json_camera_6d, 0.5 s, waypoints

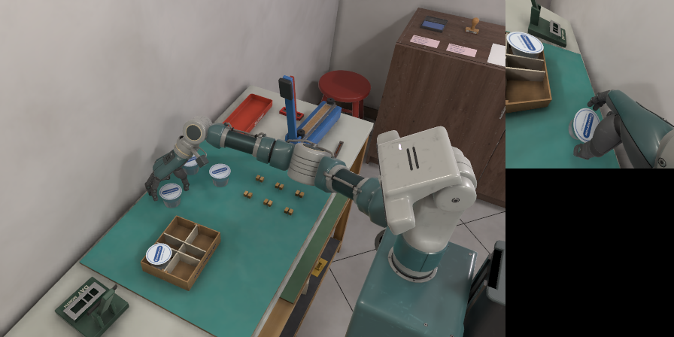R -246 68 1334, -1 73 69, -94 24 -26, 79, tips 15 0 125, 24 94 125, 6 94 126, -10 41 66, -22 40 59. Base. Camera 1838, 1 -72 -69
{"arm": {"position": [-0.246, 0.068, 1.334], "rotation": [0.353, 0.647, -0.676, -0.935, 0.235, -0.264], "gripper": 0.079, "thumb": [0.015, 0.000, 0.125], "index": [0.024, 0.094, 0.125], "middle": [0.006, 0.094, 0.126], "ring": [-0.010, 0.041, 0.066], "little": [-0.022, 0.040, 0.059]}, "base": [0.000, 0.000, 0.000]}

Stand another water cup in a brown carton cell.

{"arm": {"position": [-0.246, 0.068, 1.333], "rotation": [0.354, 0.648, -0.675, -0.935, 0.235, -0.265], "gripper": 0.054, "thumb": [0.015, 0.011, 0.125], "index": [0.024, 0.080, 0.126], "middle": [0.006, 0.079, 0.126], "ring": [-0.010, 0.041, 0.065], "little": [-0.021, 0.040, 0.059]}, "base": [0.000, 0.000, 0.000]}
